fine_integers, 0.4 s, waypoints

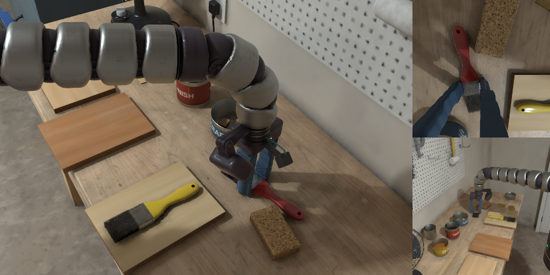R 699 -259 12, -2 0 -100, -97 -23 2, 50. Camera 277 -734 806, 39 59 -71, 85 -53 2
69886,-25933,1199,24528,-19394,-179,5001

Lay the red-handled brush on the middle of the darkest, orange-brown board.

68634,-23896,5538,23373,-20816,-157,4054
